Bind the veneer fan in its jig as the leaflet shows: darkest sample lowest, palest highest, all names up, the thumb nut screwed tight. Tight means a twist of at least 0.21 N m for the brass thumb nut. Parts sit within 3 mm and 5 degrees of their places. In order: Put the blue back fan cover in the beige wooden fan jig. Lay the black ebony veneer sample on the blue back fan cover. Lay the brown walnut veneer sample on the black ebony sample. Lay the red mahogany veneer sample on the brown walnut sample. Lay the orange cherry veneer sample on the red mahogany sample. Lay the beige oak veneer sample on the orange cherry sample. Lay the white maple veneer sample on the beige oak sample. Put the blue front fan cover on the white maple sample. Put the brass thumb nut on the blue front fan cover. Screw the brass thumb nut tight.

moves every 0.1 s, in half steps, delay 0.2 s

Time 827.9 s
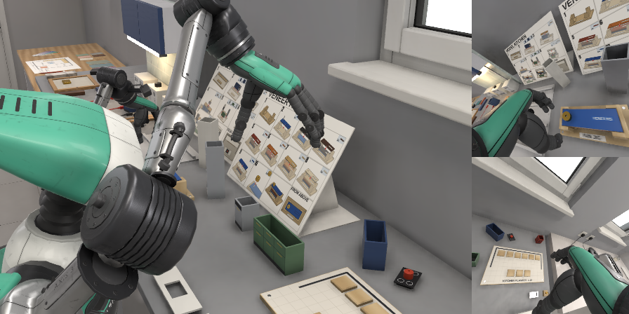C522 R514572442500600499600500493096t515488623i521606624m504606625r487607622l472604602e473569374 L434633614500600501446501416051t515486624i524420626m506420625r490460566l478461559e391647547

hold
hold
hold
hold
hold
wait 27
done
